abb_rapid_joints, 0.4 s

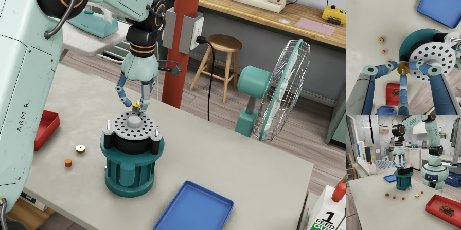R joints 20 20 90 3 61 -168, 476 -171 216, 1 0 -100, -84 55 -1, 30, tips 0 -23 147, 20 12 147, -20 12 147. Torso joints 248. Base. Camera -286 -227 733, 82 -4 -58, 4 -99 13
MoveAbsJ [19.8,20.2,90.2,3.5,60.7,-168.1], vmax, fine, tool0;
g_MoveTo 30.0;
Set_thumb [0.0,-22.9,146.7];
Set_index [19.6,11.9,146.8];
Set_middle [-20.2,11.6,147.1];
Set_torso [248.5];
Set_base [0.0,0.0,0.0];

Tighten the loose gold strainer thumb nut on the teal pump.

MoveAbsJ [19.8,20.2,90.1,3.6,60.8,-167.3], vmax, fine, tool0;
g_MoveTo 20.3;
Set_thumb [0.0,-17.9,146.7];
Set_index [15.6,8.9,146.8];
Set_middle [-15.2,8.6,147.1];
Set_base [0.0,0.2,0.0];
